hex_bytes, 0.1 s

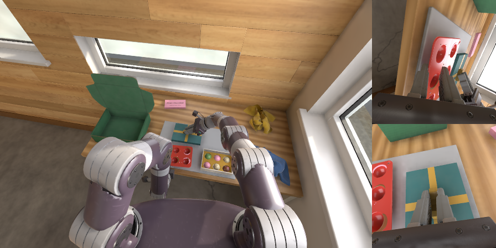R 8 844 590, -73 67 14, 18 0 98, 15. L -97 852 379, 6 61 79, 5 -79 61, 24. Base. Camera 896, 0 80 60, 100 0 0

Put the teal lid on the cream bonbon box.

800800800800800800DF1800800800800800800BFC800800800
